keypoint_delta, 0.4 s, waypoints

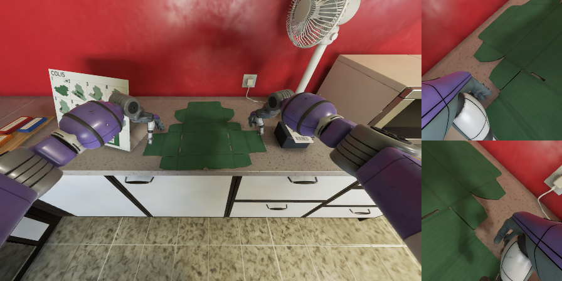R 219 473 526, 3 99 -14, -25 14 96, 39, tips 15 10 115, 15 84 116, 6 44 74, -10 40 66. L -259 463 484, -2 99 -14, -17 -14 -98, 96, tips 15 12 123, 21 -106 124, 4 -106 125, -13 -107 122. Base. Head 0 46. Camera 1386, 0 72 69, 100 0 0

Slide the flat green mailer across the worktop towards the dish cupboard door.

R505516467502500497500501506t499500500i500500500m500500500r500500500 L515515476499501502499500502 B500500500
